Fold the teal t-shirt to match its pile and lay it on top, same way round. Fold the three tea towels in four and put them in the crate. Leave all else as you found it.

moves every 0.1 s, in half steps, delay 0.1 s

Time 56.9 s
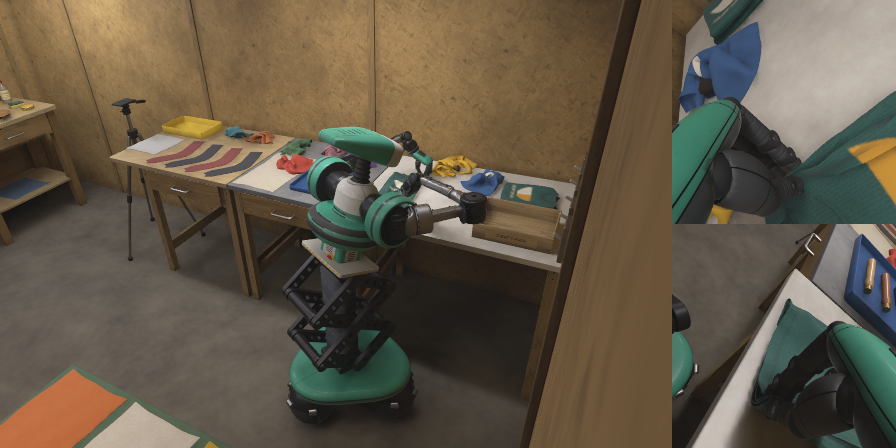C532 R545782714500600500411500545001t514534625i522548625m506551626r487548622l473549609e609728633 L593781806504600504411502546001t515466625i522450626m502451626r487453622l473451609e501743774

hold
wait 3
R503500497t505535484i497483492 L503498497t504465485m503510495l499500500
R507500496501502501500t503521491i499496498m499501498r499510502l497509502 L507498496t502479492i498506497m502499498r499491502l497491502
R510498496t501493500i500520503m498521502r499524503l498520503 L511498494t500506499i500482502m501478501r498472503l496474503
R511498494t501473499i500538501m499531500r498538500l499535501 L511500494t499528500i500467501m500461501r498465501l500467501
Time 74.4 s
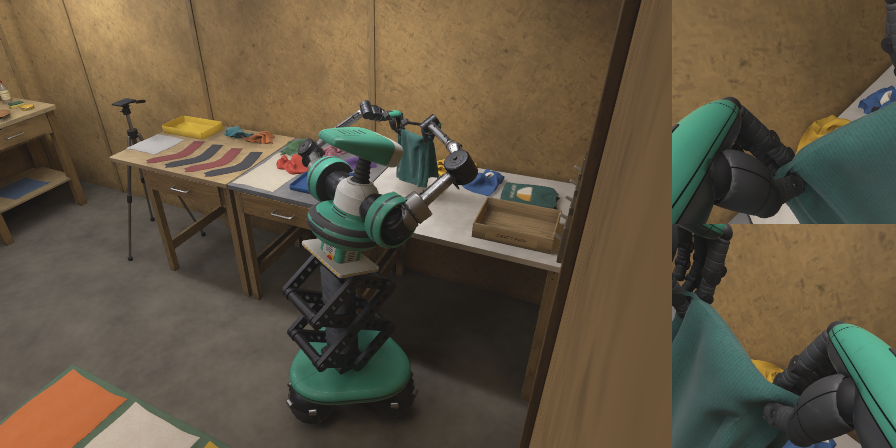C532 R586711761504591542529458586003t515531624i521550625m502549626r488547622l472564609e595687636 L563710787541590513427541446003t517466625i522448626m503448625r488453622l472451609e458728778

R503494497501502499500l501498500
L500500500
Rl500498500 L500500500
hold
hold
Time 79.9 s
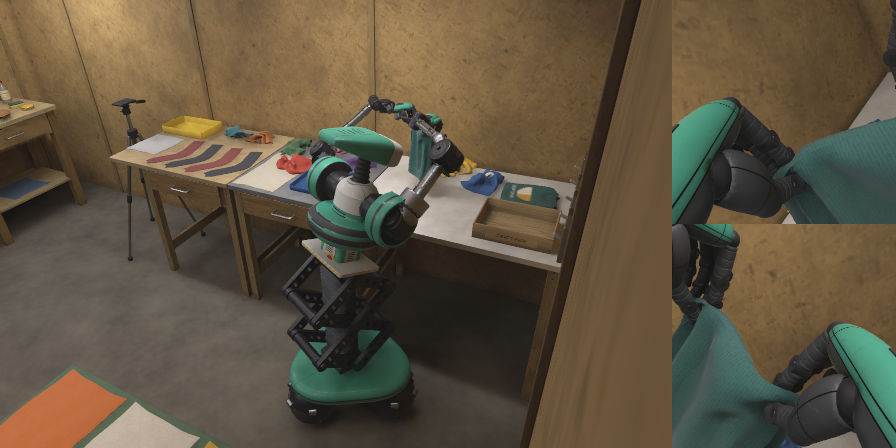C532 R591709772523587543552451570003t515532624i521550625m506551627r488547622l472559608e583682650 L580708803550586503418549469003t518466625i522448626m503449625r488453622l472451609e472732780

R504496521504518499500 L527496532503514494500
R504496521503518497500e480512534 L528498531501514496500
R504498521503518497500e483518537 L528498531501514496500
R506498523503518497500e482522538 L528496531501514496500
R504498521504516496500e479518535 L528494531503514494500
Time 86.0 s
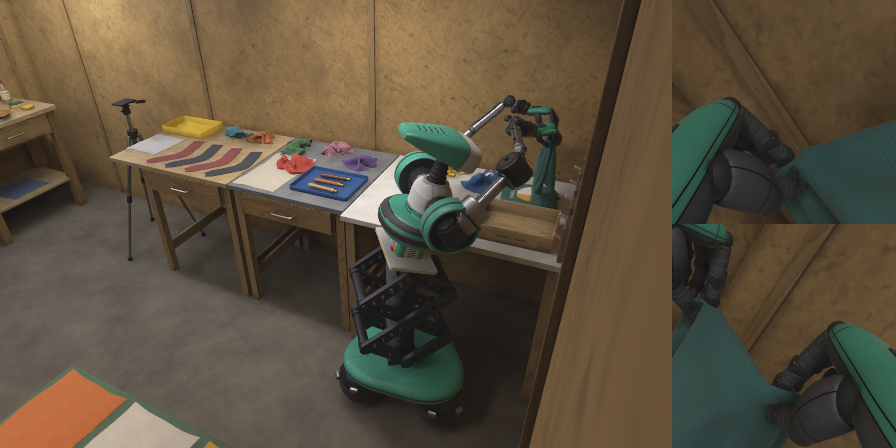C532 R707708725551584520582446518003t513532624i521549625m507551627r488548622l472559608e639688628 L721707757548583471420555525002t520466625i522448626m503449625r488453622l472451609e613730769

hold
hold
hold
hold
hold
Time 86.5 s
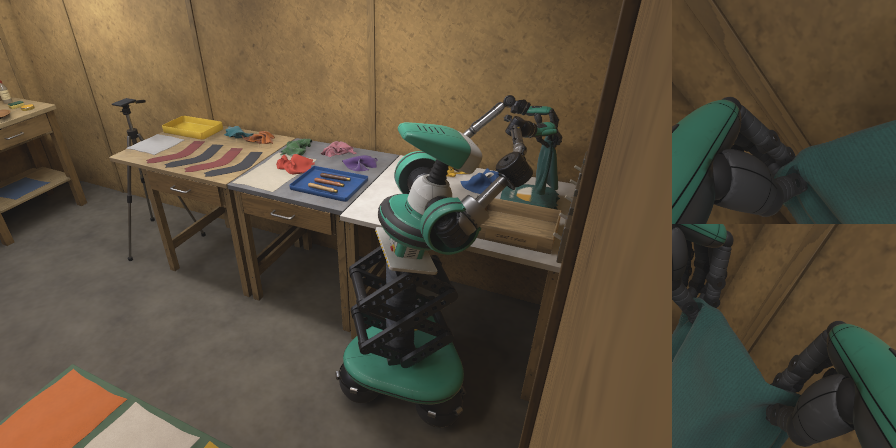C532 R707708725551584520582446518003t513532624i521549625m507551627r488548622l472559608e639688628 L721707757548583471420555525002t520466625i522448626m503449625r488453622l472451609e613730769

hold
hold
hold
hold
hold
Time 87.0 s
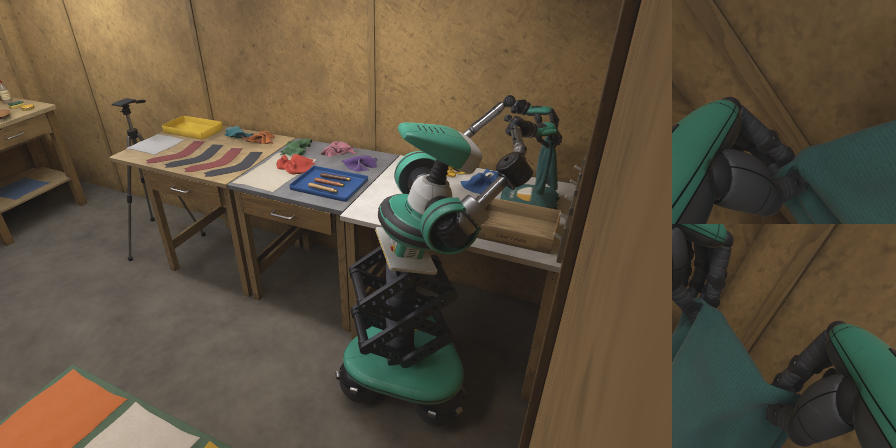C532 R707708725551584520582446518003t513532624i521549625m507551627r488548622l472559608e639688628 L721707757548583471420555525002t520466625i522448626m503449625r488453622l472451609e613730769

hold
hold
hold
hold
hold
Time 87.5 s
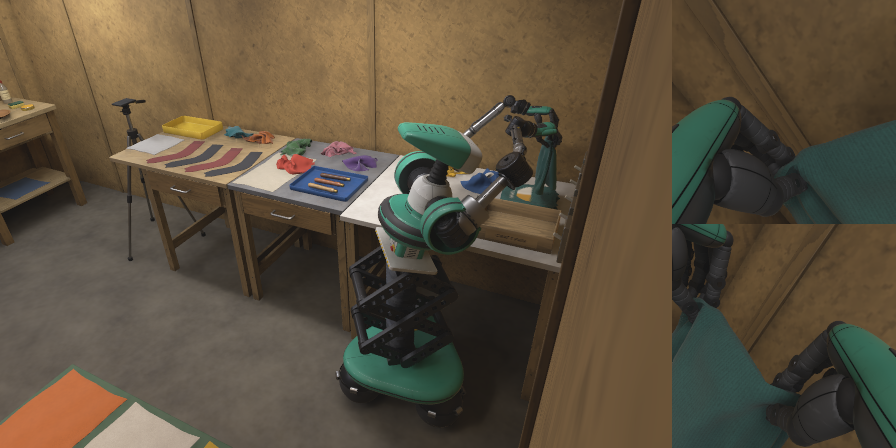C532 R707708725551584520582446518003t513532624i521549625m507551627r488548622l472559608e639688628 L721707757548583471420555525002t520466625i522448626m503449625r488453622l472451609e613730769

hold
R501500499 L501500499
R513500496e508512497 L513500496
R525502491e517524497 L525502491
R540508486e523532497 L541508487500502500500
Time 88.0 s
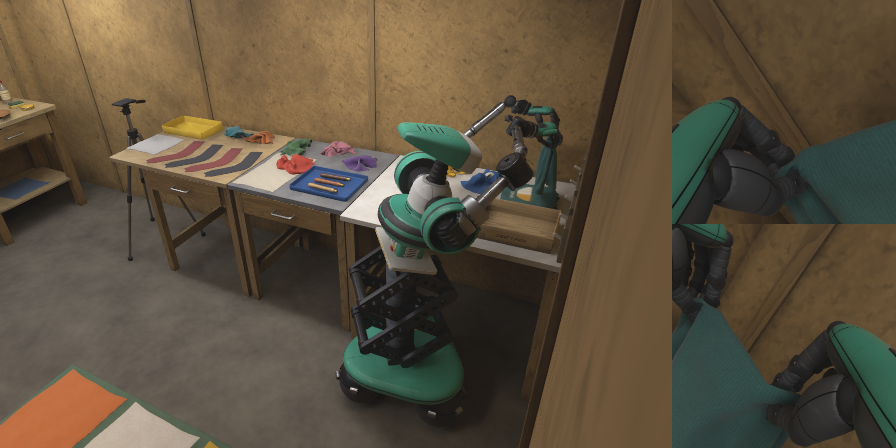C532 R709708724551584520582446518003t513532624i521549625m507551627r488548622l472559608e640691628 L723707757548583470420555525002t520466625i522448626m503449625r488453622l472451609e615730767

R548516483500502500500e523536497 L551514486
R548518483e523538497 L552518484
R542522486e521538499 L545520486
R535526487501500499500e520534497 L535526490500502500500
R528528489e518530496 L530528493
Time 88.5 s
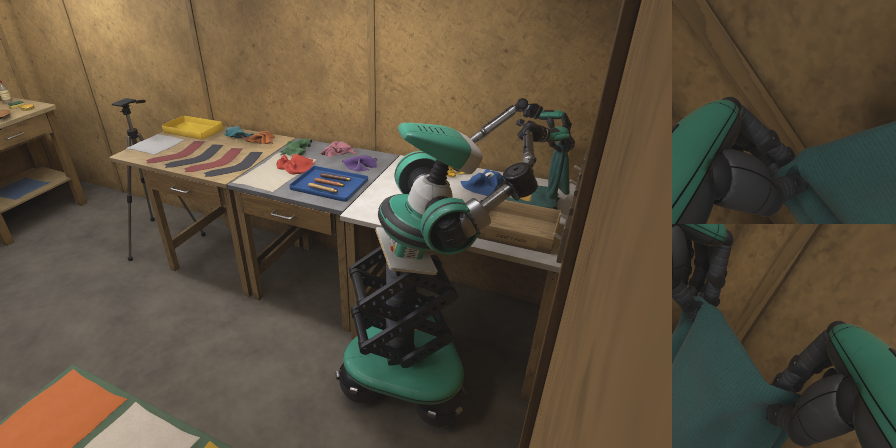C532 R720713721551584520582446517003t513532624i521549625m507551627r488548622l472559608e646700627 L735713753547583470420554526002t520466625i522448626m503449625r488453622l472451609e623727759

R520532491e517528494 L520532494
R511536494e514528494 L513536493
R506542497e513524496 L506542497
R501544499500502500500e508520494 L503544500
R490538504e504510499 L490538504
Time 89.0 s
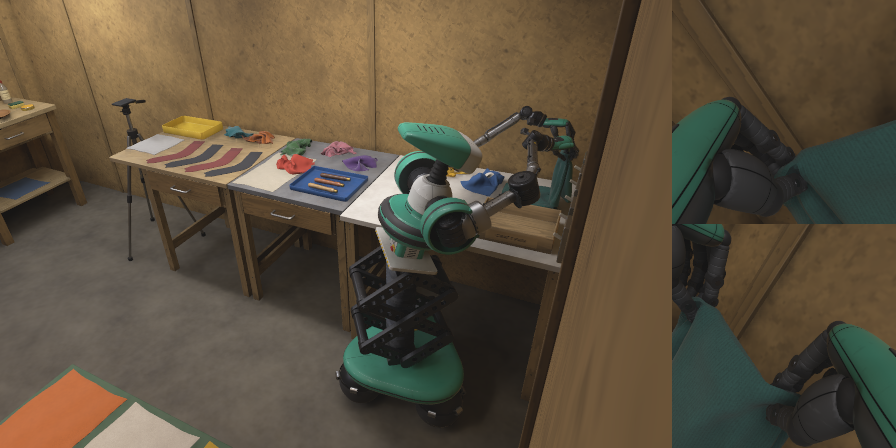C532 R724723719551584520582446517003t513532624i521549625m507551627r488548622l472559608e649706625 L739722752547583469420554527002t520466625i522448626m503449625r488453622l472451609e624731759

R476530510 L477530509501500501500
R462522516500500503500 L463520517
R455518520e501512507 L453516521501500501500
R453520521499500504500e501520510 L452522520500500503500
R458524520 L459526516
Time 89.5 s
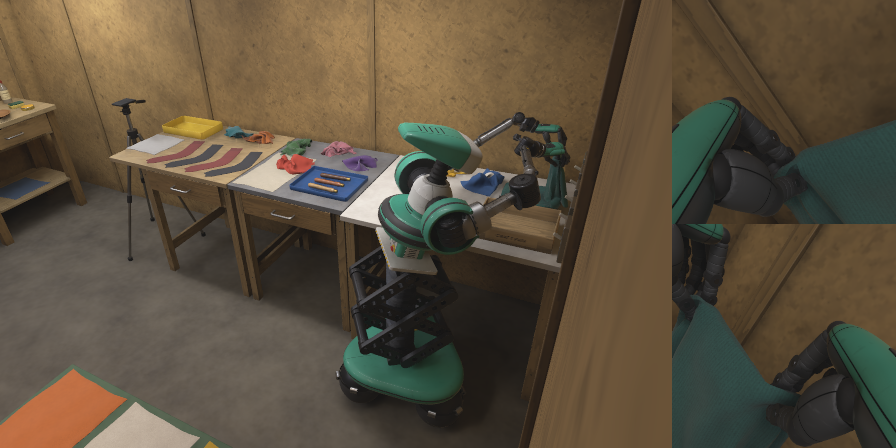C532 R715730723550584519583447517003t513532624i521549625m507551627r488548622l472559608e649709626 L730729756546584471420553527002t520466625i522448626m503449625r488453622l472451609e615738766

R465528516 L465528516500502503500
R466530514499500501500 L466530514
R468532513500500503500 L468530513500500503500
R466532514500500503500 L468532513500500503500
R469534514 L468532513
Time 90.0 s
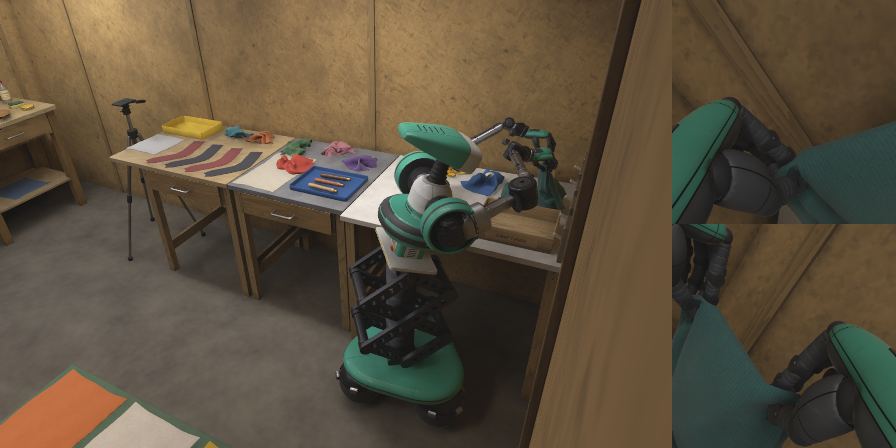C532 R706738727549585519584448517003t513532624i521549625m507551627r488548622l472559608e649712628 L721737760544585471419552527002t520466625i522448626m503449625r488453622l472451609e606743772

R469534514499500501500 L469534514501502501500
R470536513499500504500 L469534514500500503500
R468536513e501530510 L469536511501500504500
R468536513e501532510 L469536511
R468536513499500501500 L470536513
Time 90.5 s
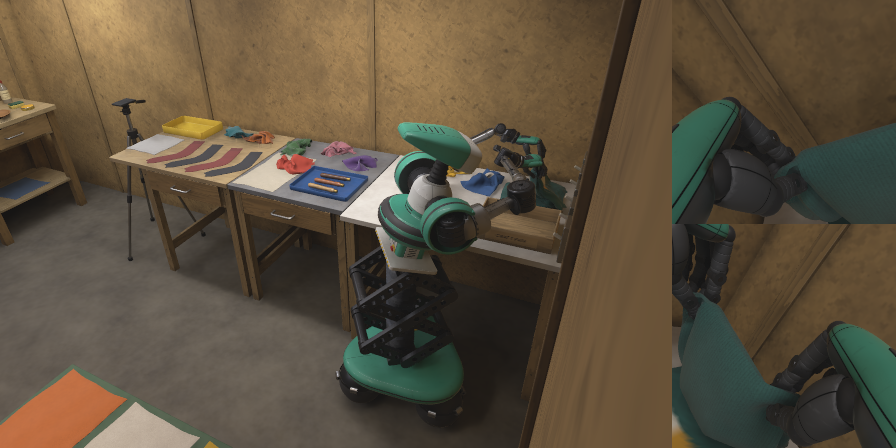C532 R698747730547586519585450517003t513532624i521549625m507551627r488548622l472559608e649718631 L713746763543586472418550527002t520466625i522448626m503450625r488453622l472451609e596747776

R470532513500500503500 L469534514500502503500
R470534513499500504500 L468534513501502504500
R468534513499500504500e496526513 L468534513501500504500e463492511
R468536513499500504500e494536514 L469534511501500504500e462492513
R470534513499500504500 L470534513501500504500e466492511
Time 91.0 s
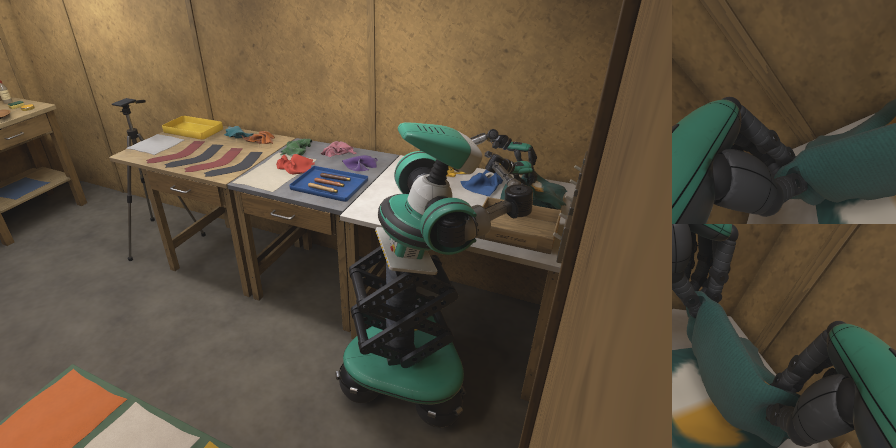C532 R690756734544588518586453518003t513532624i521549625m507551627r488548622l472559608e648724634 L705755767541587472417548528002t520466625i522448626m503450625r488453622l472451609e586746779

R470536513499500504500 L470536513500500506500
R470534513499500504500 L470534513501500504500
R468532513499500504500 L468534513501500504500
R466532514e490526516 L466532514501500504500
R468532513500500503500e489536514 L466530514501502504500
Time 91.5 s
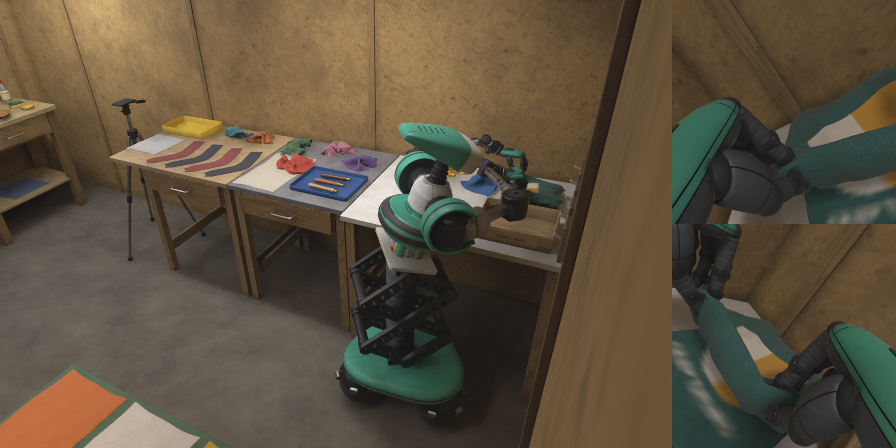C532 R683765737542589517588456518003t513532624i521549625m507551627r488548622l472559608e646730638 L697764770537589473415544528002t520466625i522448626m503450624r488453622l472451609e577744781

R466532514e487534516 L466530514
R466528514500500503500e487520518 L466528514500500503500
R470524513 L470524513
R479516510 L479516510
R489508506 L489508506
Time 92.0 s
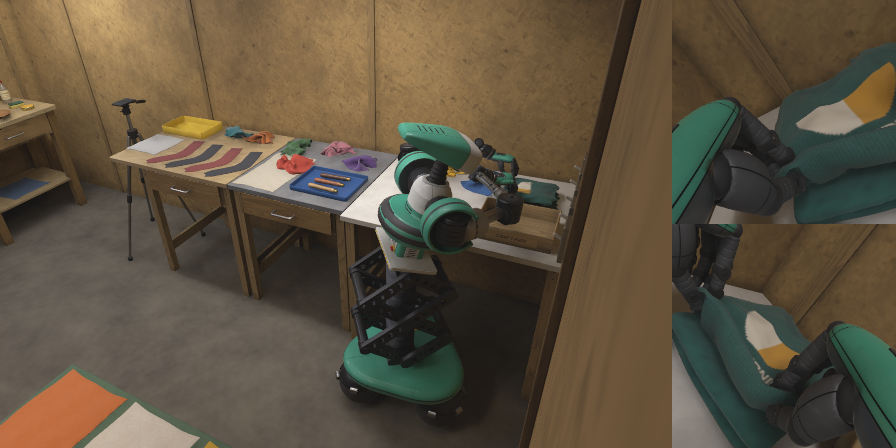C532 R675771740540590517588457518003t513532624i521549625m507551627r488548622l472559608e643735642 L690771773536589474414543528002t520466625i522448626m503450624r488453622l472451609e570738783

hold
hold
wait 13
R497498500t505532487i498482492l500501501 L497498500t499467486i497521491r500499500
R494498503t504519493i500496497m498499497r499508501l499508502 L494498503t498482493i499505498m501495500r499491502l497490502
R493496504500498503500t502494500i501519502m497524502r498525502l498519502 L493496504t496509500i500483502m501479502r498474502l497476503
